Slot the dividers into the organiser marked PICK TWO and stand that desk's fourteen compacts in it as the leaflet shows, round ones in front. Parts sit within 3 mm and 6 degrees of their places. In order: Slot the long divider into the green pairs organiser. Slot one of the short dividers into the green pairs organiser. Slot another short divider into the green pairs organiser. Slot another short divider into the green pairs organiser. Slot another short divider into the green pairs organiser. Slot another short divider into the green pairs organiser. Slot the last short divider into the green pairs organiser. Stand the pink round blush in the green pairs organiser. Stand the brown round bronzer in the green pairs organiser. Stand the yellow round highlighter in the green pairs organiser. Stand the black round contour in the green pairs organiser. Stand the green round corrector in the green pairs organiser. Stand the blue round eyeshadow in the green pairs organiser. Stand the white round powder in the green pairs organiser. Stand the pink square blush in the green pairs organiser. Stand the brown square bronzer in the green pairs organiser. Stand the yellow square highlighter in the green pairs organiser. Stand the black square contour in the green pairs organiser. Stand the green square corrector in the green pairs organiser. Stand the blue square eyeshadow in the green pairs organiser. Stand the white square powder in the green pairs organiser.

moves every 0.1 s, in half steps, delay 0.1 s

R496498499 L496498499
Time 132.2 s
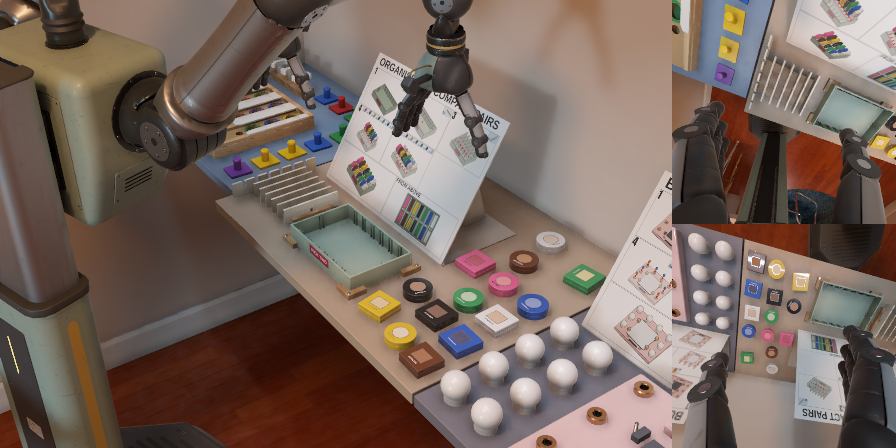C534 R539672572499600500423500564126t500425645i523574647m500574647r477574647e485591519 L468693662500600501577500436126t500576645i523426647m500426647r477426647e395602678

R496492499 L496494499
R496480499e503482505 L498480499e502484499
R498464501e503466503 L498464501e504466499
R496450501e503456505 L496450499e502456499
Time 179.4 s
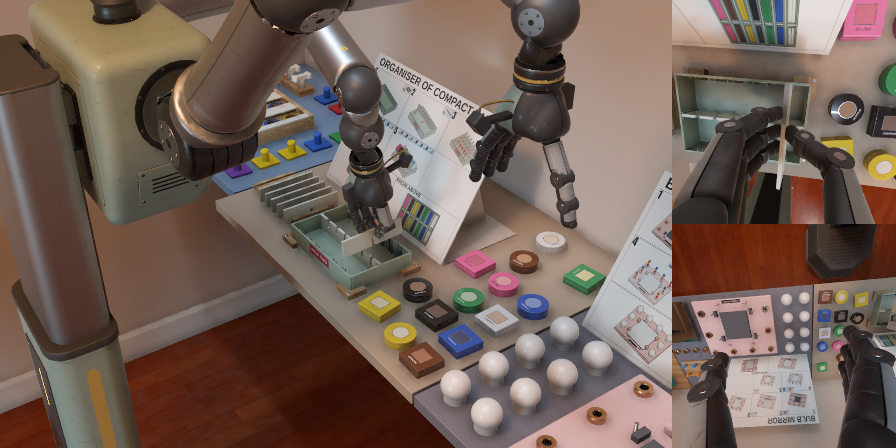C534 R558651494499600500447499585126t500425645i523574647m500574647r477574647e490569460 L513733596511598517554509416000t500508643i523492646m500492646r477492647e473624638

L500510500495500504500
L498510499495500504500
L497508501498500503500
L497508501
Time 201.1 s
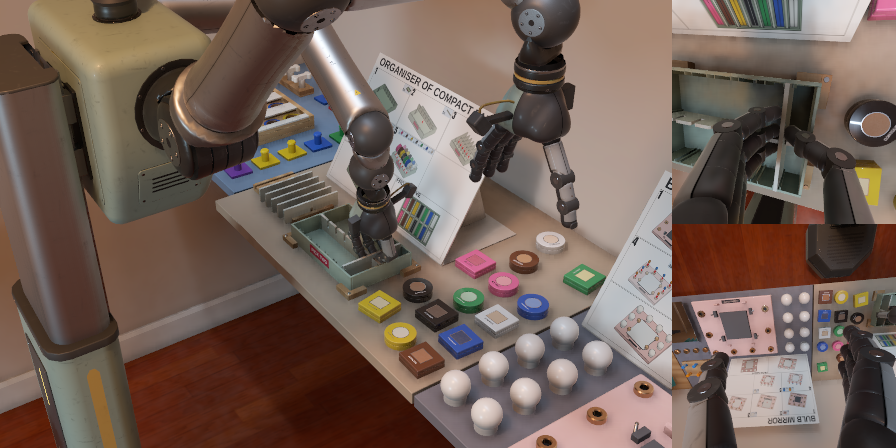C534 R558651494499600500447499585126t500425645i523574647m500574647r477574647e490569460 L513747596505596528556520420003t500509642i523488647m500488647r477488647e477632624

L497498501
hold
hold
L498480499
L497464501
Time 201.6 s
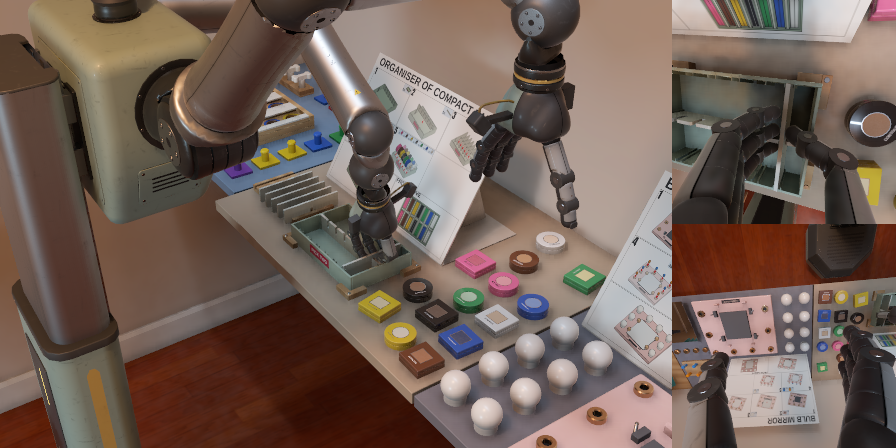C534 R558651494499600500447499585126t500425645i523574647m500574647r477574647e490569460 L513746596505596528556520420006t500511642i523487647m500487648r477487646e477632624

L495462504t500501501
L493470507m500499499r500499500
L490478513497500501500t500502502i500500499
L486486522
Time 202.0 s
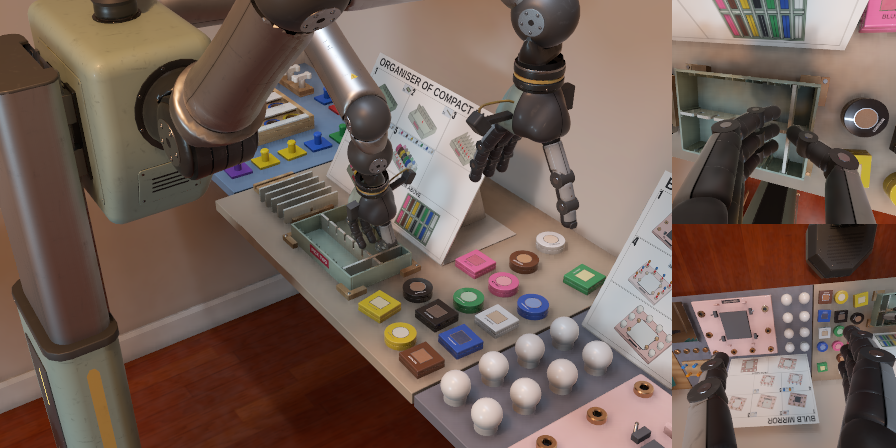C534 R558651494499600500447499585126t500425645i523574647m500574647r477574647e490569460 L513739597505596528556520419007t500512643i523487647m500487647r477487646e477627626

L474494545494500501500t500502502
L461500570492502502500
L453500586490502501500
L451500590490500501500
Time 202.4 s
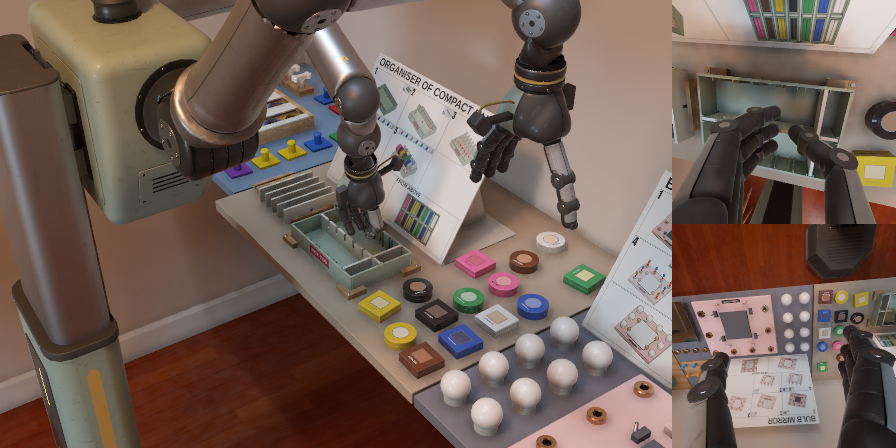C534 R558651494499600500447499585126t500425645i523574647m500574647r477574647e490569460 L507738608504597523555517418010t500514645i523487646m500487647r477487646e473624639

L450500591490500501500
L449502589490500501500
L452500588488500500500e430486586
L450500591488500500500e419500589
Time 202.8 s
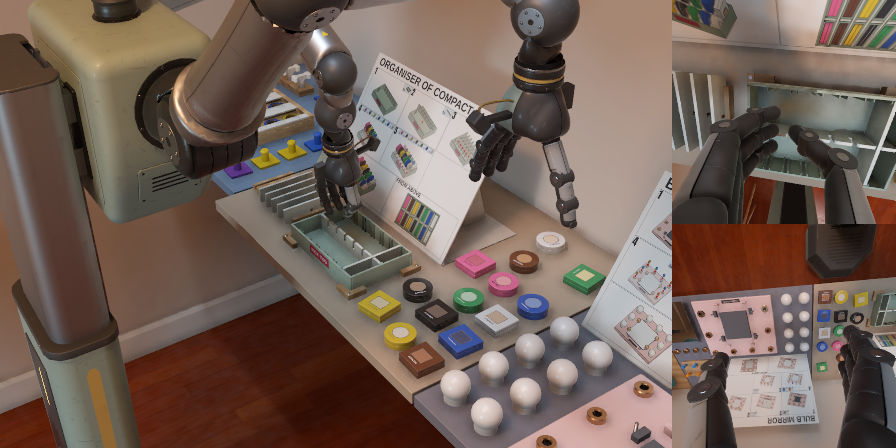C534 R558651494499600500447499584126t500425645i523574647m500574647r477574647e490569460 L496739627504599515555511417011t500514645i523487646m500487647r477487646e460622660

L450500591490502501500e406512590
L447502592489502503500e399526583
L450500591489500503500e400526570
L451500590490500501500
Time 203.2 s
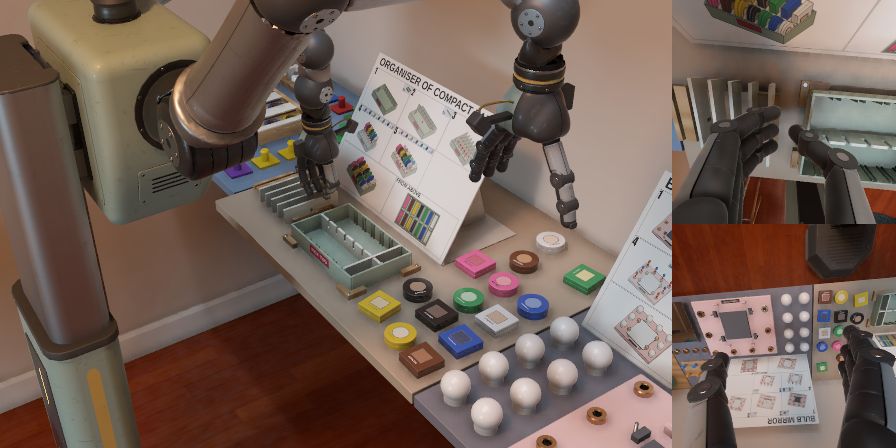C534 R558651494499600500447499584126t500425645i523574647m500574647r477574647e490569460 L485739647503600507554504416011t500514645i523487646m500487647r477487646e440624679

L452502588490500501500e406518545
L452502585490500501500e406524538
L459500573493500500500e425516526
L472498553496500500500e454502514
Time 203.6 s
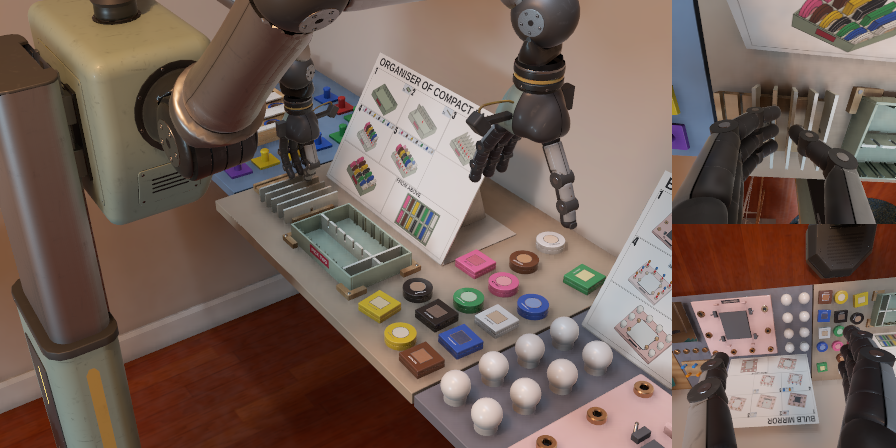C534 R558651494499600500447499585126t500425645i523574647m500574647r477574647e490570460 L475740666502600500554499416011t500514645i523487646m500487647r477487646e418628690

L483500532496500500500
L488500519
L495498508
L496498502
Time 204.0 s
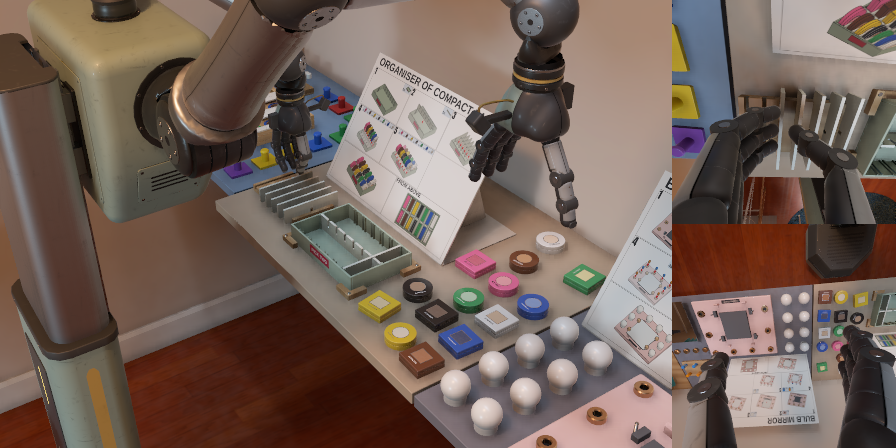C534 R558651494499600500447499585126t500425645i523574647m500574647r477574647e491569460 L472740672503600497554496416011t500514645i523487646m500487647r477487646e410628692

hold
L497498501
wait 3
L485510493
L473522486
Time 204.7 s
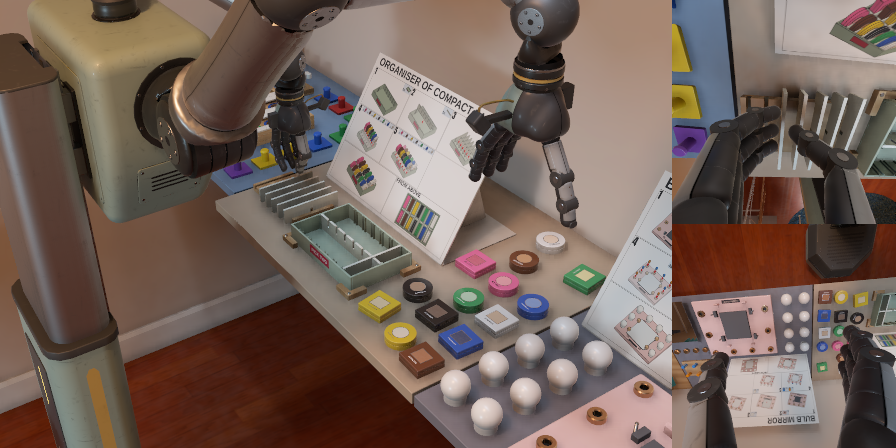C534 R558651494499600500447500585126t500425645i523574647m500574647r477574647e490569460 L472740672503600497554496416011t500514645i523487646m500487647r477487646e409628692

L479526489
L489524498
L496520502e501524503
L496516502e497524501
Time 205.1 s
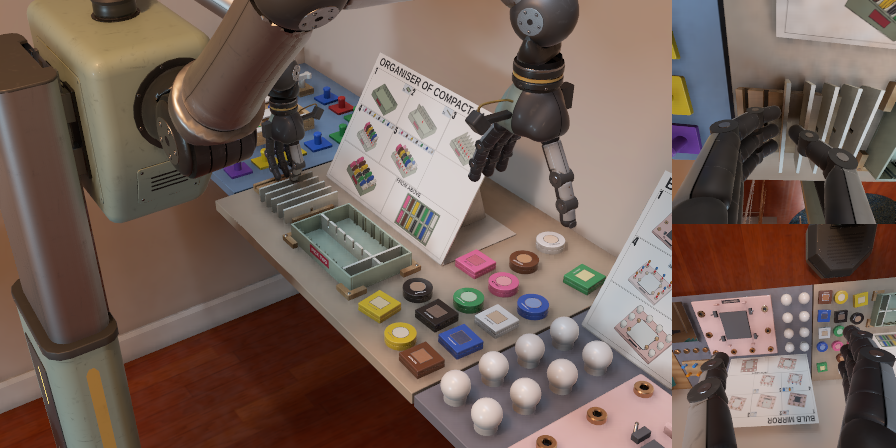C534 R558651494499600500447500585126t500425645i523574647m500574647r477574647e490569460 L468745671503600497554496416011t500514645i523487646m500487647r477487646e408631693

L495510504e497514501
L496504502500500500500
hold
hold
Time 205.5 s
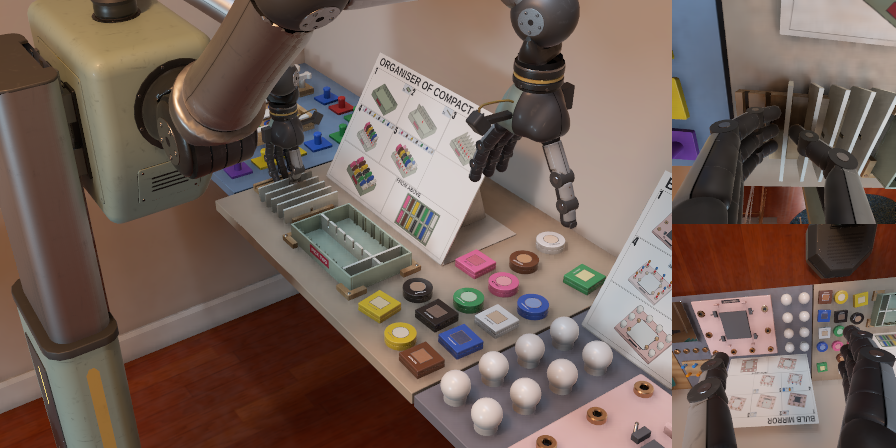C534 R558651494499600500447500584126t500425645i523574647m500574647r477574647e490569460 L468748671502600497554497416011t500514645i523487646m500487647r477487646e407634693

hold
hold
Lt500498500i500501500m500502500r500501500
Lt500494500i500504500m500505500r500505500
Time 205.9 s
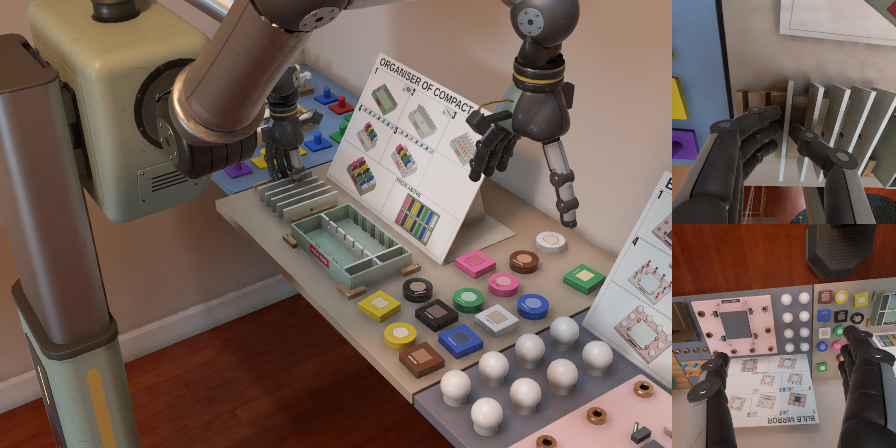C534 R558651494499600500447500585126t500425645i523574647m500574647r477574647e490569460 L468748671502600497554497416011t500514645i523487646m500487647r477487646e407634693

L499498497
Lt500499500i500504500m500505500r500505500
Li500505500m500505500r500505500
Li500505500m500501500r500501500
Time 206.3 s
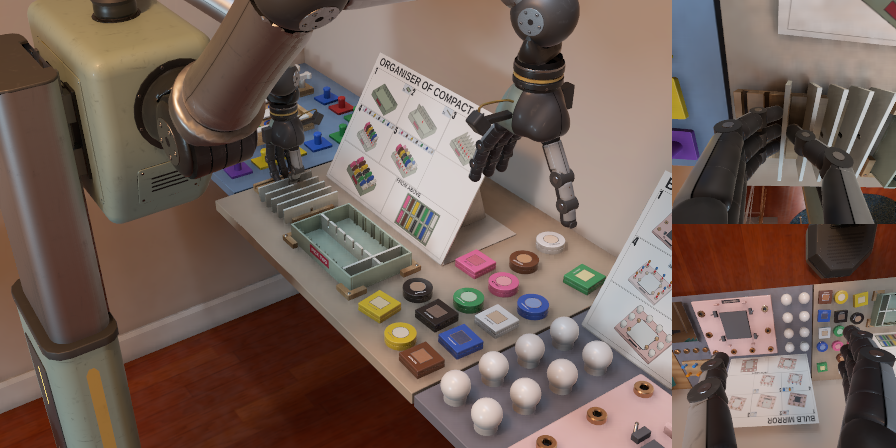C534 R558651494499600500447500585126t500425645i523574647m500574647r477574647e490569460 L468747671502600497554497416003t500511646i523490647m500491647r477490647e408634693

Lt500497499i500500499m500501500
Lt500486494i500503498m500505498r500504498
Lt500477488i500508496m500511495r500510495
Lt500472484i500513494m500515493r500515493
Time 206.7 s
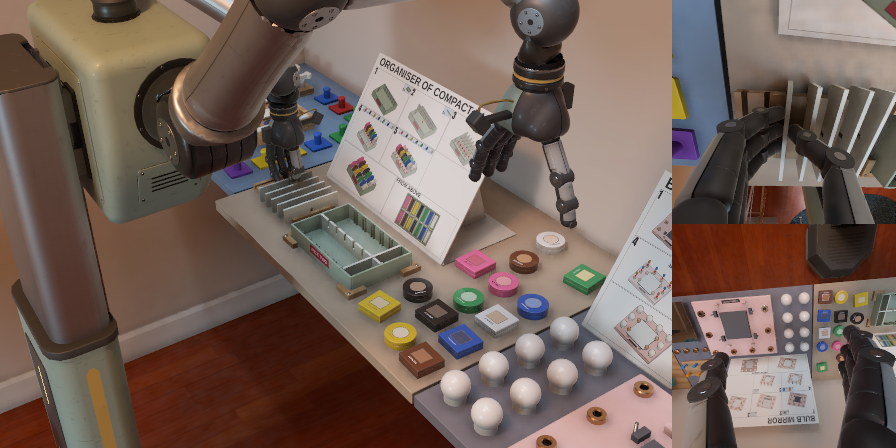C534 R558651494499600500447500585126t500425645i523574647m500574647r477574647e490569460 L468747671502600497554497416002t500511645i523492646m500492647r477492647e408634693

Lt500474485
Lt500475486m500515493
L499500497
hold
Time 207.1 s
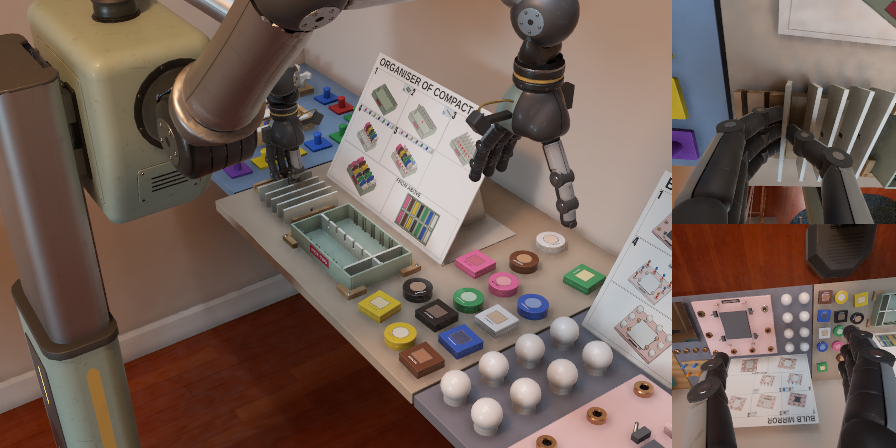C534 R558651494499600500447500585126t500425645i523574647m500574647r477574647e490569460 L468747671502600497554497416000t500509644i523492646m500492647r477492646e408634693

hold
L501500498
hold
L498500499
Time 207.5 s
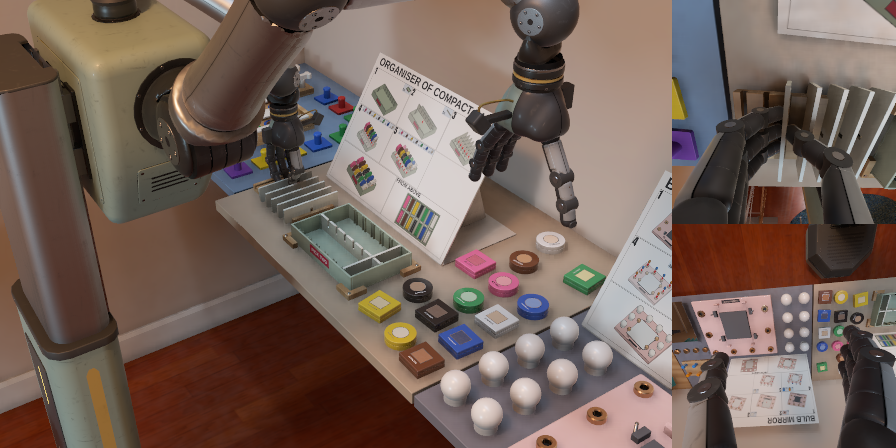C534 R558651494499600500447500585126t500425645i523574647m500574647r477574647e490569460 L468748671502600497554497416000t500509644i523492646m500492647r477492646e408634693

hold
hold
L498482499
L498462499
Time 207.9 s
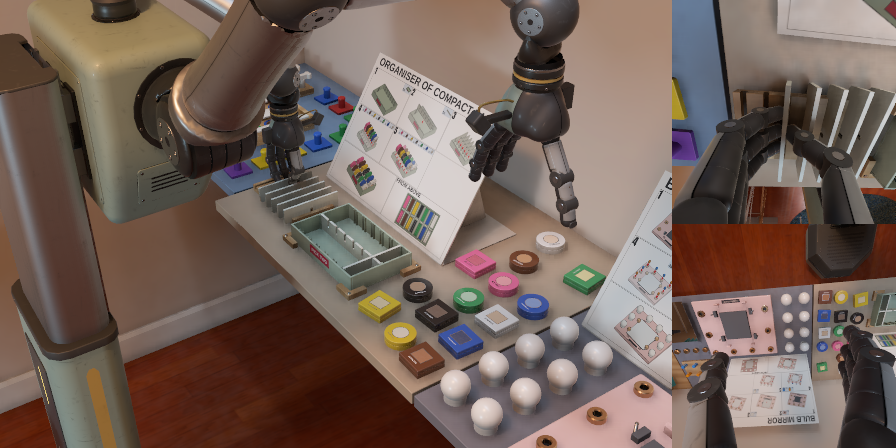C534 R558651494499600500447500585126t500425645i523574647m500574647r477574647e490569460 L468748671502600497554497416000t500509644i523492646m500492647r477492646e408634693

L499442497
L500434493
L504450490
L509472482501500503500
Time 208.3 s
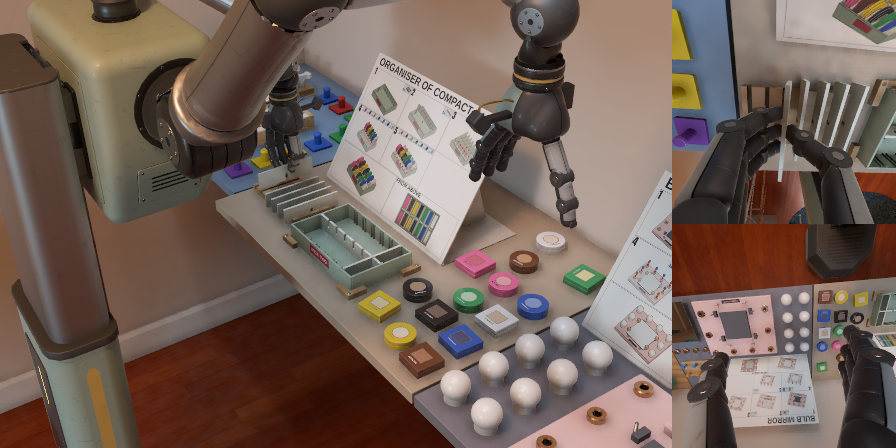C534 R558651494499600500447500585126t500425645i523574647m500574647r477574647e490569460 L468737670503600497554496416000t500509644i523492646m500492647r477492646e405629693

L522488462
L536494442501500506500
L546498423503500507500
L552498410503500507500e605498464
